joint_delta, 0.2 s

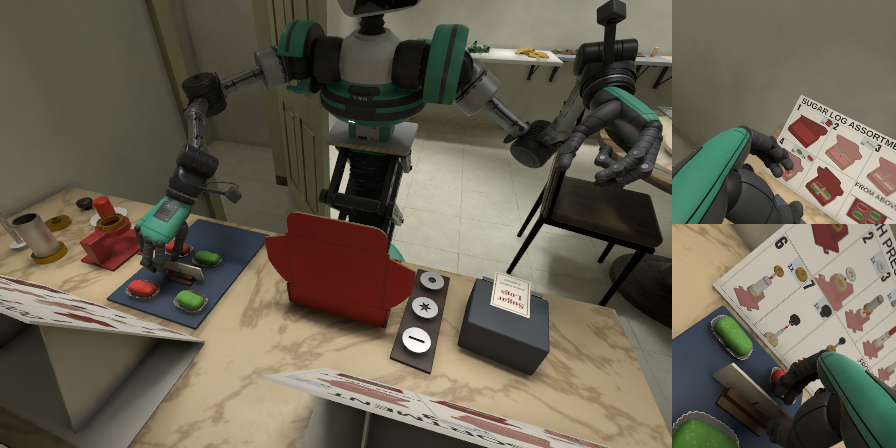R joints 80 45 -83 84 36 -60 47, 666 -258 48, 12 -26 -96, 99 3 11, 24, tips 15 28 125, 24 67 126, 7 66 125, -10 40 66, -21 39 59. L joints 14 54 33 120 55 -78 74, 517 429 312, 61 -50 -61, -64 -77 -1, 34, tips 15 -22 124, 24 -71 126, 6 -71 125, -10 -40 66, -21 -39 60. Torso joints 223. Base. Camera 994 242 512, -75 -27 -61, -34 94 0

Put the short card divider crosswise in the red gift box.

R498499500499498502501501t501500500i500499500m500500500r500500500l501500499 L500500500500500500500501t500500500i501500500m500500500r500500499l500500499 B500500500
